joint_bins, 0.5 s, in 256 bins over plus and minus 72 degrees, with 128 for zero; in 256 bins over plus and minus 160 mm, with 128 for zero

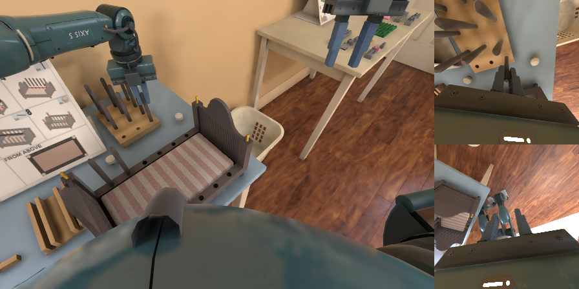R joints 116 60 -99 93 -65 112 -128, 409 -327 300, -24 6 -97, -25 -97 0, 35. L joints 96 8 -114 46 -70 78 -143, 610 98 115, 0 0 -100, 4 -100 0, 11. Torso joints 322. Base. Head -12 52. Camera 103 -16 503, 60 -13 -79, -21 -98 0

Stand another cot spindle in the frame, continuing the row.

128 128 128 128 128 128 128 80 138 135 131 143 129 134 132 0 128 128 128 128 128 128
